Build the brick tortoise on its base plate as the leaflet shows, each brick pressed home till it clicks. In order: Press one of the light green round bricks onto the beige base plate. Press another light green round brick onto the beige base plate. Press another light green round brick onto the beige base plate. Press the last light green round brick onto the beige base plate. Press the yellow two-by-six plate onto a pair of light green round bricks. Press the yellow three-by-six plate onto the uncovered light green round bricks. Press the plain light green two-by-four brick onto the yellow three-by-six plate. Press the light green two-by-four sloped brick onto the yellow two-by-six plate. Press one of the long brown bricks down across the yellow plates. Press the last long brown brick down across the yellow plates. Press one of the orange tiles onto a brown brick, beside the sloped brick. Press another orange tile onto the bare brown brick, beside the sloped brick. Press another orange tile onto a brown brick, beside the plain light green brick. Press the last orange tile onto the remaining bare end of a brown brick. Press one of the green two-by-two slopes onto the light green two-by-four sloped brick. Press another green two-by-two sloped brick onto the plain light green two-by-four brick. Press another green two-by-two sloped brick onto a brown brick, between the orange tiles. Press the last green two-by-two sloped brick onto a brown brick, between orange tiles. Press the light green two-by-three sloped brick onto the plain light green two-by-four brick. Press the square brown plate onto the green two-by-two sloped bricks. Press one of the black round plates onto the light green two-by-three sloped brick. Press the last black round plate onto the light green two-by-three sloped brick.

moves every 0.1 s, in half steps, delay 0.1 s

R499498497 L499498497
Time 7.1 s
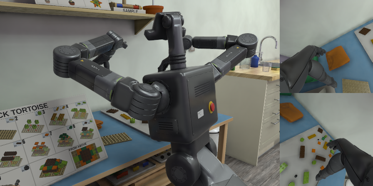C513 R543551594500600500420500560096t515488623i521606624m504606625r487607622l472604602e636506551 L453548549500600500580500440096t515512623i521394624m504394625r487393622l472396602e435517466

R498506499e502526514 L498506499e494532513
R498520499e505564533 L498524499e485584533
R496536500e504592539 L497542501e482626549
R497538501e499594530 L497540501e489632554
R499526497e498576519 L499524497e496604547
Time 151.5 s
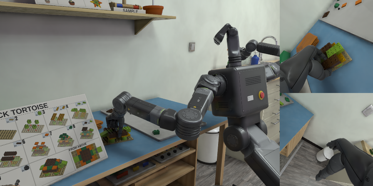C513 R672558672500600500442500581096t515488623i521606624m504606625r487607622l472604602e751526611 L475612525498600502543503410018t514474624i514429625m506455563r490457556l478458551e548576462

L500462502t501509500i501492500m500501506
L500440502t501506500i501496500r500502507l501502506
L500424502i500501500m500500506l500501503
L501444504m500500506r500500504l500500503
L500474502r500500502l500500502
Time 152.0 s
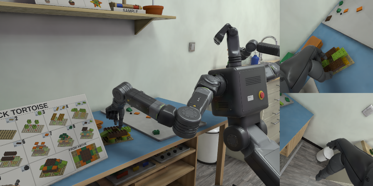C513 R672558672500600500442500581096t515488623i521606624m504606625r487607622l472604602e750526611 L475599525498600502543503410028t515483624i515423625m506456570r490459563l478460556e546574462

Lr500500502
L499500502m500500501
Lr500500502l501500501
Lr500501501
hold
Lt500503501i500496501
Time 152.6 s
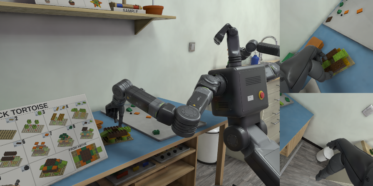C513 R672558672500600500442500581096t515488623i521606624m504606625r487607622l472604602e751526611 L475598525498600502543503410028t515483624i515424625m506456574r490460566l479460559e545573463

Lt500512502i500486502
Lt500522501i500477500l500501501
Lt500525498i501477497
Lt500518497i501484497
hold
Lt500504499
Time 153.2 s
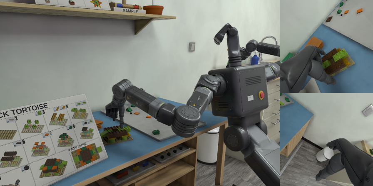C513 R672558672500600500442500581096t515488623i521606624m504606625r487607622l472604602e751526611 L475598525498600502543503410066t515508624i515397624m506456574r490460566l479461560e545573463

hold
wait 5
L505500521t500499500i499505501
L511500545t500494502i499513502e487498507
L519502574500502500500t500489502i500517498e480498511
L525502591500502500500t500486501i500514495e471488515
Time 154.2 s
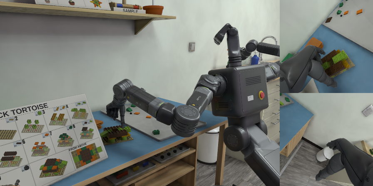C513 R672558672500600500442500581096t515488623i521606624m504606625r487607622l472604602e751526611 L476598529498600502543502410068t515511623i515400625m506456574r490460566l479461560e544573463

L535504605t500488498i500512487e467482516
L541502612t500491495i501511485e456474525
L545504615500502500500t500492489i501510488e453472527
L549504614t501489484i501503494e447472537
L553504611500502498500t501490486i501503498
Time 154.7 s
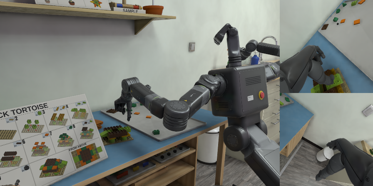C513 R672558672500600500442500581096t515488623i521606624m504606625r487607622l472604602e751526611 L484599554498600501542502409038t515492620i516423609m506456574r490460566l479461560e535568468

L557504610t500494497i500503500
L562506609t500493503i502511497m500500498r500499498l500500498
L565504604500502500500t500498498i500500501m500500501r500500501l501500500
L571504600t500495496i501504499m500500499r500499500l500500499
L574504598t501488492i501508497m500500497r500500498l500499498
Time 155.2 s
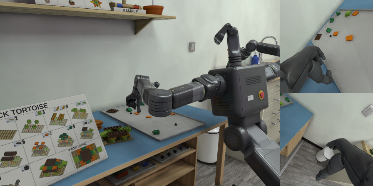C513 R672558672500600500442500581096t515488623i521606624m504606625r487607622l472604602e751526611 L498601580499600501540501408021t516480611i517431606m506456573r490460565l479461559e521558480

L580504594t500503499i499497501m500500501r500500501l500500501
L584504593500502500500t500504500i499494502m500500502r500500501
L587504589m500500502l500500502e452454612
L590504586500502498500m500500501e461450622
L591502579
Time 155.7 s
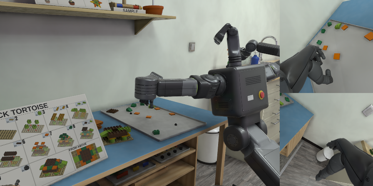C513 R672558672500600500442500581096t515488623i521606624m504606625r487607622l472604602e751526611 L518602603499600500539500408024t516480606i517427608m506456574r490460566l479461560e507548504

L594504577
L597504572
L600504569
L601508564501502498500e516480636
L596516558
